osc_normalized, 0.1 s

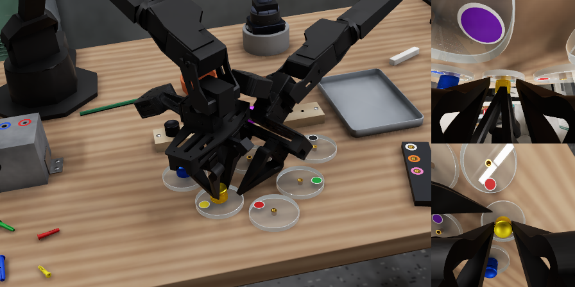R 479 -194 752, 0 0 -100, 74 -67 0, 24. L 463 -170 742, 45 -68 -57, 83 55 0, 36. Camera 1090 -263 1258, -81 10 -57, 18 98 -9

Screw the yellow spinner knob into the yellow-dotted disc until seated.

[0.000, 0.000, 0.000, 0.000, 0.000, -0.015, 0.43, 0.000, 0.000, 0.000, 0.000, 0.000, 0.000, -0.09]
